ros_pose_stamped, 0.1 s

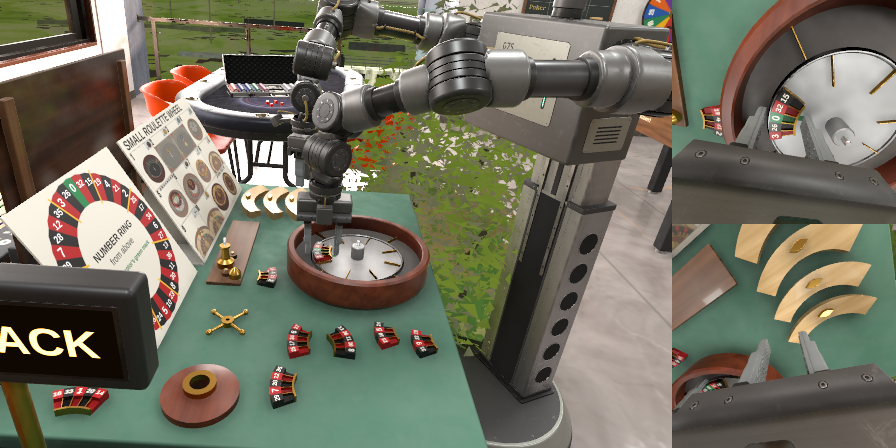R 557 -222 117, 0 0 -100, -64 -77 0, 41. L 598 21 54, 0 0 -100, -93 37 0, 49. Base. Camera 941 837 557, -37 -81 -45, -92 38 6
right_pose: {position: {x: 0.5575, y: -0.2218, z: 0.1174}, orientation: {x: 0.940, y: -0.342, z: 0.000, w: 0.001}}
right_gripper: {position: 0.0407}
left_pose: {position: {x: 0.5976, y: 0.0210, z: 0.0540}, orientation: {x: 0.561, y: -0.827, z: 0.000, w: 0.000}}
left_gripper: {position: 0.0492}
base: {forward: 0.0000, left: 0.0000, turn_left: 0.000}

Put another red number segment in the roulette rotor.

right_pose: {position: {x: 0.5575, y: -0.2216, z: 0.1174}, orientation: {x: 0.940, y: -0.342, z: 0.000, w: 0.001}}
left_pose: {position: {x: 0.5977, y: 0.0209, z: 0.0588}, orientation: {x: 0.562, y: -0.827, z: 0.000, w: 0.000}}
